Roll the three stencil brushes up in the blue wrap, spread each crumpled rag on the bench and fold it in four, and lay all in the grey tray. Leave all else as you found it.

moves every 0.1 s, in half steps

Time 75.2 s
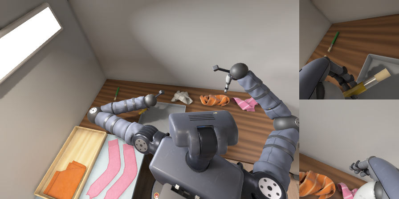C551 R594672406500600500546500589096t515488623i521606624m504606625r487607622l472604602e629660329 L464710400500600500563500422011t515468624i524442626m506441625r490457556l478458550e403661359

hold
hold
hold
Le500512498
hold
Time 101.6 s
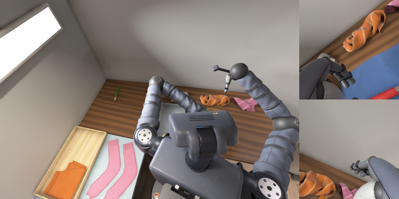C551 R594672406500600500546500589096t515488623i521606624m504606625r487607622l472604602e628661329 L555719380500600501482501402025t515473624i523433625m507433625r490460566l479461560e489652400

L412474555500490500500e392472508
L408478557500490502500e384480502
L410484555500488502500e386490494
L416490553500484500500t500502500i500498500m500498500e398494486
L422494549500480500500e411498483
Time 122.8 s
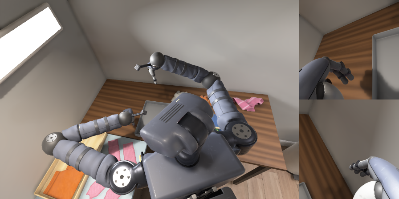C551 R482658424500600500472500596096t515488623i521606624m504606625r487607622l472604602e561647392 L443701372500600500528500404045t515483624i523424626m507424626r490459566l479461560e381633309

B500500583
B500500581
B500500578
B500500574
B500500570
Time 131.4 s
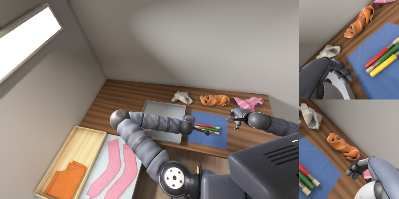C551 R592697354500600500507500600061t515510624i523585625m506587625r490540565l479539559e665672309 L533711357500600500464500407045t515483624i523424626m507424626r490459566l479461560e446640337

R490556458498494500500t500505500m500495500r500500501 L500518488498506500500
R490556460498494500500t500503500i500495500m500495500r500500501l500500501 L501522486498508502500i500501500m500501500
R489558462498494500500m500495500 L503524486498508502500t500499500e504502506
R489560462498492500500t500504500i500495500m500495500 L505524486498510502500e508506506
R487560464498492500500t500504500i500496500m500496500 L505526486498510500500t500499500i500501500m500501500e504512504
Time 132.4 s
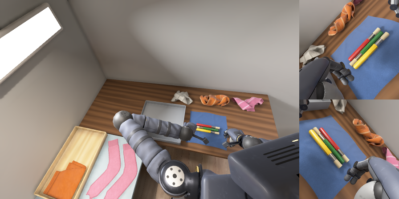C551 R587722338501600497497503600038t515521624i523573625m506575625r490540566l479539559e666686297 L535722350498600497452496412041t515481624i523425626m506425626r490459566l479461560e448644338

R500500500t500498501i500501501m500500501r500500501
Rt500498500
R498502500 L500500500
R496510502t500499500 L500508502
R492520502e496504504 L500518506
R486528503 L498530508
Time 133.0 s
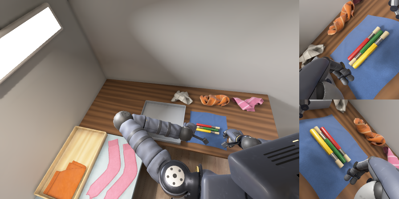C551 R586724338501600497497503600040t515519624i523574626m506575625r490540566l479539560e665687297 L535724351498600497452496412041t515481624i523425626m506425626r490459566l479461560e448646338

R484534505 L498536510
R486536503 L498536508
R492532502t500501500i500499500 L500532506t500498500i500502500m500502500e510512506
R496528500t500505499i500496499m500498499r500500499l500500499 L500528502t500496499i500503499m500503499
R498524498t500502500i500498500m500497500l499500500 L500524502t500498500i500502500m500503500
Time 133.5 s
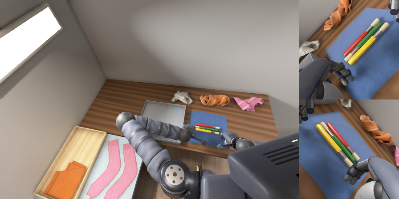C551 R583733339501600497497504600038t515521624i523573626m506574625r490540566l479539560e663691296 L534733353498600497452496412037t515480624i523427625m506427625r490459566l479461560e450650339

R500518500t500504500i500498500m500498500 L500518500t500497500i500502500m500502500
R500510500t500499500i500501500 L500510500t500500501i501500500
R500504500l501500500 L500504500
Lt500501500
Lm500499500
hold
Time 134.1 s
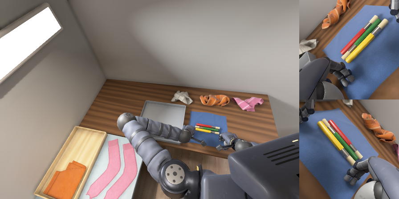C551 R583736339501600497498503600036t515521624i523572625m506572625r490540566l479539560e663692296 L534736353498600497452496412035t515479625i524428625m506428625r490459566l479461560e450651340

Li499500500
R500504500 L500502500
R500506500
R500508498 L500502500
R500508498 L500502500
R502508498 L500504498
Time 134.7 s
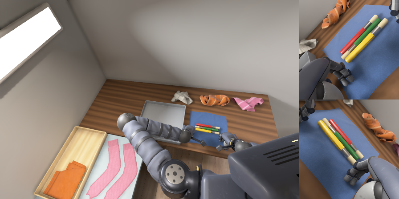C551 R583737339500600497498503600036t515521624i523572625m506572625r490540566l479539560e663692295 L534736353498600497452496412036t515479624i523428625m506428625r490459566l479461560e450652340

Ri501500500 L500504500
L500506500
Rt500503500i500498500m500498500 Lt500497500i500502500m500503500
R500506500t500504500i500499500 L500504500t500495499i500501500m500502500
R500506502t501512498i499495500m500495499r500501498l500500498 L500504502t500497500
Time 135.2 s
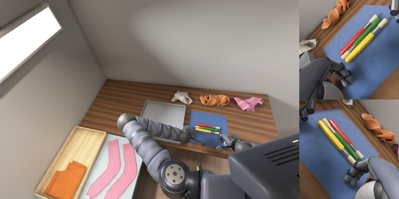C551 R583737339500600498498502600033t515524624i523571625m506571625r490540566l479539560e663692295 L535737353498600497452497412032t515476624i523429625m506430625r490459566l479461560e451652340

R500506504t502520495i499490498m499490497r500500497 L502504504t500498500
R502506504t503528490i499485496m499486495r500500497l501500497 L502504504t501491498i500504500m500504499r500500498l500499498
R502506504t502522491i499486496m499488496r500500497 L502504506t500497500i501503501m500504501r500501500l500499500
R502504504t501511496i499492498m500493498r500500497l501501497 L502504506t499497501r500500501
R500500504t498481508i501507503m501507505r500500504l500500503 L502504504t499500501i501503501m500504501l500500501
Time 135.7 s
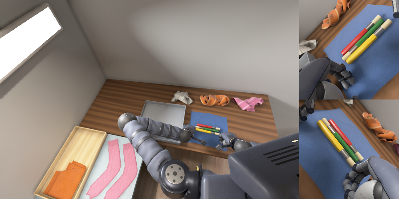C551 R583737340500600497497503600000t517550616i523558622m505556620r490540561l479539556e662692295 L535737354499600497452497412021t515471624i523434625m506435625r490460566l479460559e451652340

R500502506t498484507m501507504 L502504504t500499500i500501500m500501500
R500504508t499496503i500502502m500501502r500501502l500500502 L502504504t501488497i499505499m500506498r500500498l500500499
Rt499498502i501501502m500499502r500500501l500500501 L502504504t500496500i500504500m500505500r499500500l500501500
R500506506 L502504504
R502506506t499498502i501501502m500498502 L502504504t499500501i501502501m500503501r500500501
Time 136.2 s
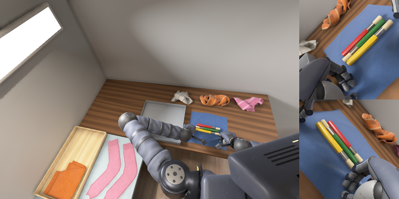C551 R583737342500600497497503600005t515538624i523558624m506558624r490540565l479539559e662692296 L536737355498600497452497412009t515465624i523440625m506441625r490460566l478461559e452652341

R502506506i501499501 L502504504i500503500
R502506506t500503501i501498501m500496501 L504504504t500495499i500501500m500503499r500500499
R502506506t500505500i500497501m500496500 L504504506t500499500i500501500m500502500r500500499
R502508506t500507499i500496500m500495500 L502504506t500497501i500503501m500504501r500501500
R502508504t500508499i500495500m500495500 Lt500498501m500504501r500500501
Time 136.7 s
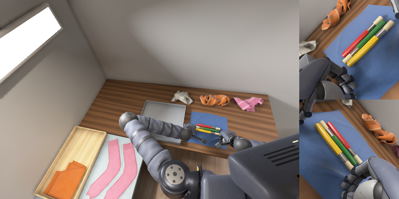C551 R583737343500600497497503600000t515539625i523554625m506552625r490540566l479539559e662692297 L537737356498600497452497412002t515462624i523445625m506446625r490460566l478461559e453652341

R502506502t500507499i500496500m500495500 L500504502t500496500i501503501m500504500
Ri500496500m500495500 Lt500493500i501504500m500505500
Rt500506499i500496499m500498499 L500506500i500505500m500505500
Rt501514495i498494498m500494497r500500499l500500499 Lt500494499i500505499
Rt503526489i496489495m499489493r500500497l500500497 L498508500t501490496i498505498m499504498r500500499
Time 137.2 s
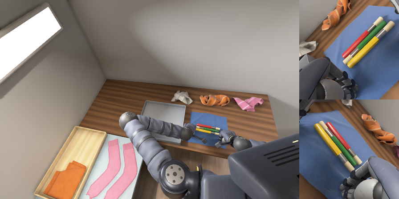C551 R583737343500600497497503600000t515542625i524550625m506549625r490540566l479539559e662692297 L537737357498600497452497412000t515458626i524450626m507452626r490460567l478461559e453652341

Rt504533483i495485493m498485491 Lt503476491i496511495m498511494r500500497l501499498
Rr500500497l501501497 Lt504465484i495515493m498516491
Rr500500497l501501498 Lt505464483i495515493r500500497l501499497
Rt504528485l501501498 Lr500500497
Rr500500497l500500498 Lm498514491r500500497l500500498
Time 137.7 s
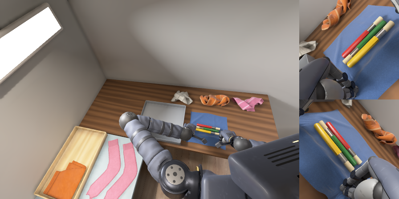C551 R583737343500600497497503600000t515547624i524549625m506547625r491540561l479540555e662692297 L537737356498600497452497412000t515456625i524453625m506454625r490460563l479460556e453652341

Rl500500498 Lt504465483i494514493r500500497l500500498
Rr499501497l500500498 Lr500500497l500500498
R500502500l500501498 L500504502l500499498
R500498502 L500500504r500499497l500499498
R502494504r500501499l500501499 L500496504l500499498
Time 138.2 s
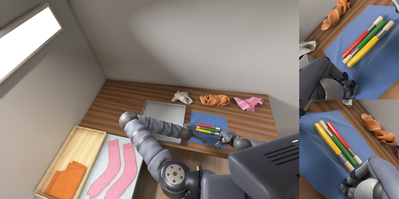C551 R583737343500600497498503600000t515547624i524550625m506547625r490541557l479541552e662692297 L537737357498600497452496412000t516454625i525452625m506454625r490459558l478459553e453652341

R502488504r500501499l500501499 L500490504l500499498
R502484504i495485493r500501499 L500484504r500499499
R500484504r500501499 L502482504
R500486504r500502499 L502484504r500499499
R502486504t500497501i499500500m500503501r500500502l501499502 L502486504t499503500i499498500m501496500r500499501l501500501
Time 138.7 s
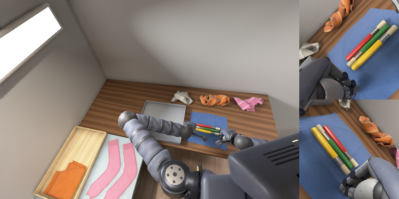C551 R583733344500600497497503600000t516547624i525549625m506547625r490543556l478542551e662690298 L537733358498600497452496412000t516454625i525451625m506454625r490458557l478458551e452650341

R502488502r500499505l501498505 L500488504r500501504l501501504
R502492502t500497500i499500500m500503501r500498507l501498506 L500492502r500501506l501502505
R500496500t500500499m500502500 L502496500t500492496i498504498m499502498r500501504
Rt500500499r500499503 Lt500490496i498506498m499504498r500500497l500500498
Rt500501499l500500501 L500500500t500494498i499504499m500502499r500500497l500500498
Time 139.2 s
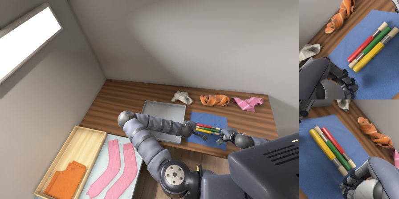C551 R584731345501600497498503600000t516544624i525551626m506549625r490540563l479539557e662690298 L537731358498600497452496412000t516455624i524449626m506451624r490459560l479460554e452649341

R500500500t500502499i499498499m500501500 Lt500498499i499503499m500500501l500499498
Rr500501499l500500499 Lt500498499i499502499r499499500
Rt500503499m499501500r500501498 Lt500498498m499499500r499499501l500500501
Rl500501498 Lr500500502l500501502
Rt500502499r500500498 Lt500497499
Rt501501499i500499499m500501501r500500499 Lr500500502
R500502498t500497500i500501500m500504502r500500502l500500501 L500502498t500501500i500498500m500497501r500500502l501500502
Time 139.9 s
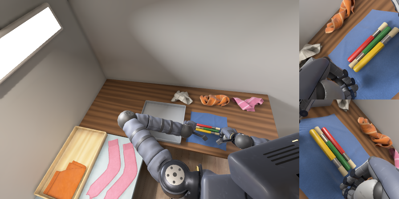C551 R584731345501600497498503600000t516545623i525551626m505549624r490541561l478540556e662690298 L537731358498600497452496412000t515457624i524449625m505450624r490459561l478460555e452649341

R500502496t500491501i500507501m500509502r500499503l501499503 L498502496t500508500i502492501m500491501r500501504l501500504
R500504494t500489501i500508501m500510502r500498503 L498504494502500498500t500510500i501492500m500490501
R500504492502500500500t500489500i500510500m501510500r500500502l500499503 L496504494t500510500i500492500m501491500r500500502l500500502
R500504492t500494500i500505499r500500502 L496504492m501495500r500500502
R500504492502500502500t500494500i500505499m501506499l500500501 L496504492t500506500i499494500m501494500r500500501
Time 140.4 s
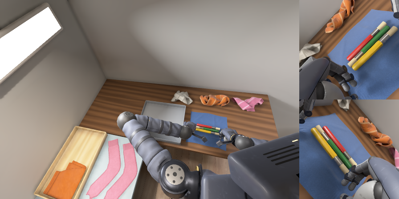C551 R584732343501600498498502600015t516532624i525562626m505562626r490540565l478539559e662690297 L536732357499600498452498412013t515467624i525439625m506439625r490460565l479461559e451650340

R500504492 L496506494502500500500m500496500
R500504492502500500500t500495500i499505500m500505500 L496504494t500505501i499495500m500495500
R500504492t499497501m500503500 L496504494502500498500
R500506492t499495501i499505500m500504500 L496504494t500505500i500495500m500495500
R500506492 L498504492
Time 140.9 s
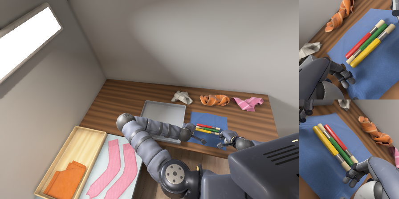C551 R584733341500600499498501600027t515526624i524568625m506568625r490540566l479539560e663691296 L535734355500600499452499412026t515474624i524433625m506432625r490460566l479461559e450652339

R500504492502500500500t500495500i500505500m501505500 L498504492t500505500i500495500m500495500
R500504492 L498506494502500500500t500504500i500496500
R500504494t500496500i500504500m500504500 L496504496t500504500i500496500m500496500
R500502496 L498502496t500503500
R500502498 L498502496
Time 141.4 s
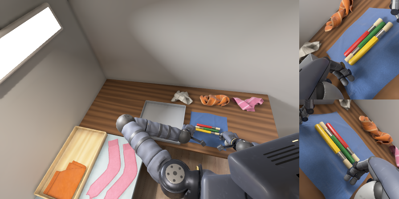C551 R584734340500600500498500600039t515520625i524574625m506574625r490540566l479539560e663692294 L535735354500600500452500412039t515480624i524426625m506426625r490460566l479461559e449653338

hold
L500500500
hold
hold
R500502500 L502502502
R500504502 L504504504e508498506
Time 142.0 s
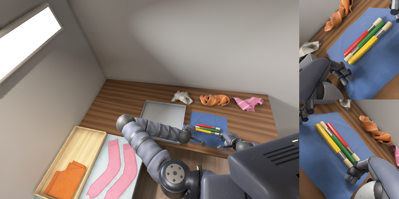C551 R584735340500600500498500600039t515520625i524574625m506574625r490540566l479539560e663692294 L535735354500600500452500412040t515481624i524426625m506426625r490460566l479461559e449653338

R500506502 L504506506e506498506
R500506504 L504504506e506500504
Le502500502
hold
hold
R500500500 L500500500
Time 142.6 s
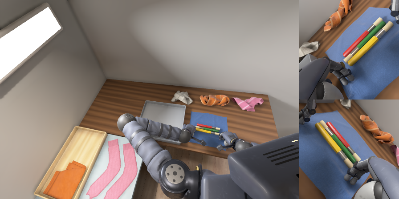C551 R584736340500600500498500600039t515520625i524574625m506574625r490540566l479539560e663693294 L536736355500600500452500412040t515481624i524426625m506426625r490460566l479461559e450653339

hold
R500504500 L500504500
R500506500 L500506500
R500508500 L500508500
R500510500 L500508500
R500512498 L500508500
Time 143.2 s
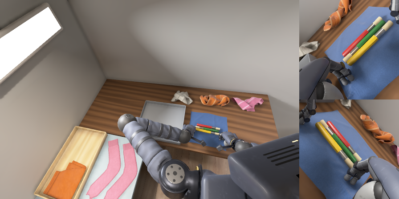C551 R584737340500600500498500600040t514519624i524574625m506574625r490540566l479539560e663693294 L536737355500600500452500412040t515481624i524426625m506426625r490460566l479461559e451653339

R500512498500500500500t501500500 L500510500
R500510500 L500508500
Rt502499500 L498508500500500500500
R500508500m501501500 L498506500
Rt502501500m501500500 Lt501499500
Rt501505500i500498500m500498500r500500499l500500499 Lt501494500i500503500m500502500r500500499
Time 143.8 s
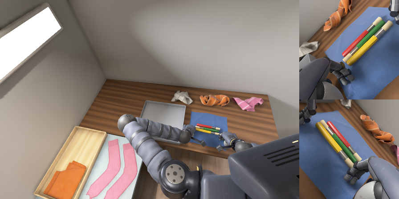C551 R584737340500600500497500600040t514519624i524574625m507574625r490540566l479539560e663693294 L536737355500600501452501412040t514481624i524426625m506426625r490460566l479461559e451654339

R500508500t502511499i500495499m500495499r500500497l500500497 L500506502t501490499i500505499m500505499r500500497l500500497
Rt502514498i500494499m499494499l501500497 Lt501487498i499507499m500506499
Rt502515497i499493499m500493498r500500497 Lt501487498i499507499m500506499r500500497l501500497
R502506502t501509498m500495499r500500497l501501497 L500506502t501492498r500500497l501499498
R502506500t500502500i500497500m500498500 Lt500499500i500503500r500500497l501499498
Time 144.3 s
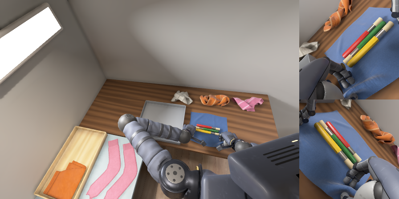C551 R583737341500600500497500600016t516535622i523566624m506565623r491540561l479540555e663693294 L536737355501600501452501412017t516466622i523433624m506433624r490460561l479460555e451654339

R502508498t499497501m500500501r500500497l500500498 L498506500t500503501r500500497l500500498
Rt499495502i500500501l500500498 Lt500504502i500500501m500500501r500499498l500500498
Ri500500501r499501499l500501499 L498508498t500504502
R500510498t500496502r499502500l500501500 Lr499499501l500500501
Rt500497501m500500501r499501502l500500502 Li500501500l500500502
Rt500497501 L498508500m500501500r500500502
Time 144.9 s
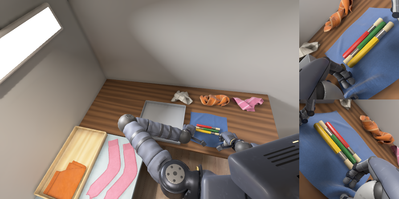C551 R583737341499600501498499600019t515532623i523566625m506566625r490541560l479540555e663693294 L536737355501600501452501412019t515468623i523434625m506433625r490459560l478460555e451654339

Rt500496501i500501501m500501501r500500502l501499502 Lt500505501i501500500m501500500r500500502l500500502
R502510500t500494501i501503500m500503500r500500502l501499503 Lt500507501i501498500m500498500r500500503
Rt500492501i501504500m500504500r500500502l500498503 L498508500t500508501i500496500m500497500r500499503l500500502
Rt500492501r500500502 Lt499508501r500500502
Rt500491501i500504501m500503501r500500502l500500502 Lt499509502i500496501m500497501r500500502l500500502
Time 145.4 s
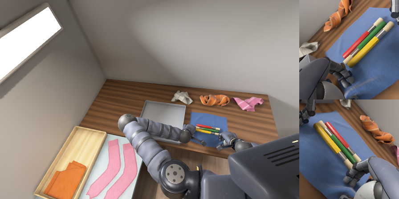C551 R584737341499600501498499600024t515529623i524568625m506569625r490541564l478538558e663693294 L536737356500600501452501412024t515471623i523432625m506431625r490459564l478460557e451654340

Rt500495501r500500503 Li500499501m500500501
Rt500497501i500502501m500501501 L498508500m500500501
Rt500504500i500499500m500498500r500499500l500500499 Lt500507501r500501501
R502510500t500508499i500497500m500496499r500500497l501500497 Li501500500l501501501
Rt501510498i499496499m500495499 L498508500t500503501i500501500m500501500
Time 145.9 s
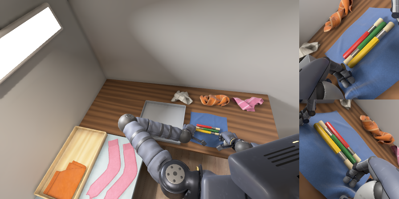C551 R584737341499600501497499600020t515532623i524567625m506566624r490540564l479539558e663693294 L536737356500600501452501412027t515474624i524432626m506432625r490460566l478461559e451654340

Rt501513497i499494499m500494498r500500497l501501497 Lt500496499i500503499m500503499
R500510500t501510497i499494498m500495498r500500497 L500508500t501490498i499505499m500505498r500500497l500500498
R500510500i500495499m500496499l500500498 L500508502t501482495i499508498m500508497
Rt500502500i500497500r500500497l500500498 Lt502481494i499509498m500508497r500500497l501500497
R502510498t500498501i500499501m500500501l500501498 Lt501488496r500500497l501499497
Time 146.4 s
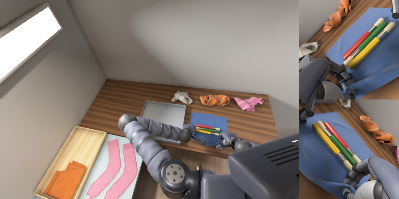C551 R583737342499600501498499600003t516543621i523561623m506560623r490540560l479540554e663693294 L537737356500600501452501412000t516456619i523440623m506441622r490460563l479461557e451654340

Rt499496502r500501497l500501498 L498506500t500497500m500502500r500500497
Rt499495502i500501501m500501501l500501498 L498506500t499504502i500501500m500499501r500500497l500500498
Rt499495502i501502501m500501501r500501499l500501499 Lt499506503i500500501m500498502r500500497l500500498
R502510498t499496502r500501501l500500501 L498508500t499507503i500499501l500500498
Rt500495502m500502501r500500502l501499502 Lt500506502r500499498l500499498
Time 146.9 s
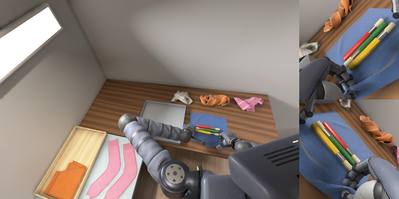C551 R584737342499600501498499600007t516539622i523561624m506561624r490541558l478541553e663693294 L537737356501600501452501412004t515460622i523442624m506440624r490460559l479460553e451654340

Rr500500503l501499503 Lt500504502i501498501m500499501r500498500l500499500
R502510498m500501501 Lt500505501l500500501
Rt499494501i500502501m500501501r500500502 L498510500t500505502i501497501m500498501r500500503
R500508500t499493502m500502501r500500502l500499503 Lt499508502i500496501m500497501r500501504l500501504
Rt499492502l500499504 L498508500t499508502l500501503
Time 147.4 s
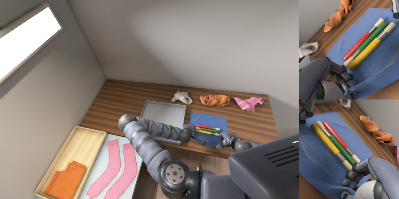C551 R583737342500600501498499600010t515537623i523561624m506562625r490541562l479539557e663693294 L537737356501600501452501412006t516461622i523441624m506439624r490459562l478460555e451654340

R502510500t500493502r500500502l500499504 Lt499509502i500495501m500497501
Rt500492501i501502501m500502501r500500502l500500502 Lt499510503i501495502m500497502r500500502l500500502
Rt500491501i501503501 Lt499510503m500497502
Rt499491502r500500502 Lt499511503i501496502m500497502r500500502
Rt499492502i500503501m500502501 Lt500510502r500500502l501500502
Rr500499501 Lt500510502
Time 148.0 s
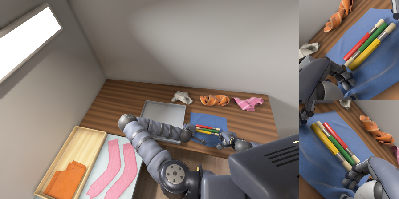C551 R584737342499600501498499600016t515532624i524563625m506563625r490541565l479539560e663693294 L537737357501600501452501412016t515468624i524437626m506437626r491460565l479461559e451654340

Ri500503501 Lt500510501m501498500
Rt499493502 Lt500510501i500498500
Rt500496501i500501501 Lt500507501i501500500m501500500
Rt500504499i500497499m500497499 Lt500503501i500501500
R500510500t501511497i499494498m500494498r500500498l500500498 L498510500t501493499i499505499m499504499l500500499
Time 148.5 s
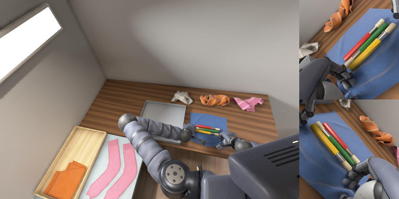C551 R583737342499600501498499600015t515532624i524562625m506562625r490540566l479539559e663693294 L537737357500600501452501412018t515470624i524437626m507436626r491459566l479461559e451654340

Rt502519494i499490497m500490496r500500497l501500497 L500510500t501483495i498510497m499508497r499500497l500500497
R502508504t503523491i498489496m499489495 L500508502t503474490i498514495m499512494
Rt502520491i498489497m499490496r500500497l501501497 Lt503474488i498513495m499512494r500500497
R502506500i499490497r500500497 L500506502t502483492r500500497l501499498
R502508502t502518491m500492497l500500498 L500506502t502483492m499507497l501499498
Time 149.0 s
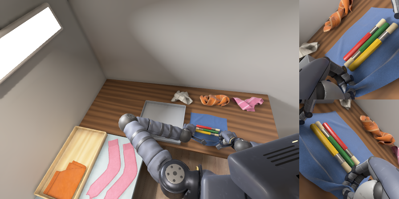C551 R583737343500600501498499600000t516544621i523556624m505554622r491540561l479540555e662693294 L537737357500600501452501412000t516456620i523444623m506446622r490460561l479460556e452654340

Rt502520490i498489495m500492496r500500497l500500498 L502508504t502482492i498511496m500507497r500500497l501499498
Ri498489496m500491496l500500498 Lm500508497r500499497l500500498
R502510502r499501497l500501498 L500510504t503481491i498512496l500500498
Ri498488496l500501498 L500510504m500508497r500499497l500500498
R502508502t502521490 Lm500508496l500499498
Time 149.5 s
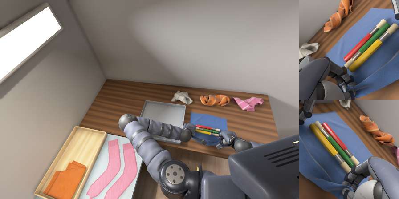C551 R583737343499600501498499600000t516543621i523555624m506553623r490541557l479541552e662693294 L537737357501600501452501412000t516456621i523445624m506447622r490459557l479459552e452654340

Rt502522490m500491496r500501499l500501499 L500508502t502479490i498512495m499509496r500499498
Rl500501499 Ll500499499
Ri498488495m499490495r500502499 Li497513495r499499499
Rt502523489i497487495 Lr499499499
hold
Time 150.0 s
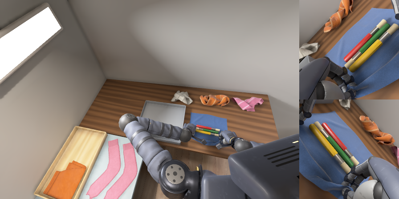C551 R583737343499600501497499600000t516544622i523555624m505552623r490543556l478542551e663693294 L537737357501600501452501412000t516456621i523446624m505448622r490457556l478458551e452654340

R500510500 Lt503478490
Lm500508496
Li497513495
Lt503478489i497514494
Lm501509495
hold
R502508502 L500506504
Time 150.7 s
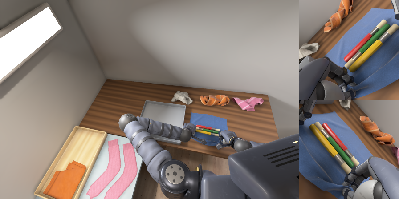C551 R583737343499600501497499600000t516544622i523555625m505552623r490543556l478542551e662693294 L537737357501600501452501412000t516456622i524446625m506448623r490457556l478458551e452654340

R504504502 L500502504t503477489
R504498504 L500496506
R504490504 L500490504
R502484504i498486494m500490495 L502484504i497515494m499510495
R500482502t503523488 L502482502
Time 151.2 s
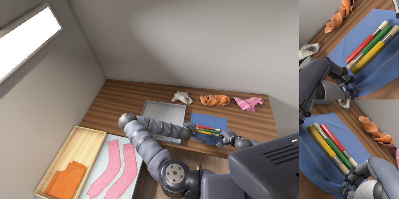C551 R584735344500600500498500600000t516544622i523555625m504552623r490543556l478542551e663692295 L537735358500600500452500412000t517456622i524445625m506447623r490457556l478458551e451653340

R500484504m501490495 L502484504i496515494
R500484504 L500486504t502477488m500509495
R500488504 L500488504m500509495
R500490502t502523488 L500490502
hold
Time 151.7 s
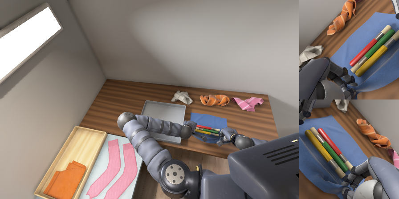C551 R584731345500600500498500600000t517544622i524555625m506551623r490543556l478542551e662691297 L537731359500600500452500412000t516456622i525446625m504450622r490457556l478458551e451651340

Li496515493
L500500500
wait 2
R500502494 L500500496i494515494
R498504490 L498502492
R497508486 L497506486
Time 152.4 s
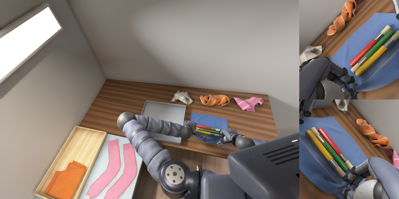C551 R584732344500600500498500600000t517544622i524555625m506551623r490543556l478542551e663691296 L537731358500600501452501412000t516455622i524445626m504451622r490457556l478458551e451651340

R495510482 L495510484
R497512482 L495512484t503476488i497516493
R497512486 L497512486
R498514490 L498514488e504504502
R498516494 L498516490
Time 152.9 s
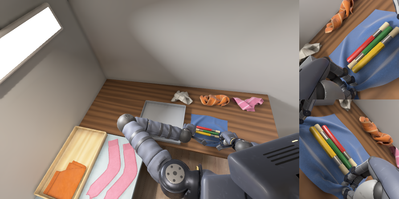C551 R583735340500600500498500600000t517544622i524555625m506551623r490543556l478542551e662693294 L536734355500600501452501412000t517455622i525445626m504451622r490457556l478458551e450653339

R500516496 L498514494
R500512498 L498512496
R500506500
R500502500
hold
hold
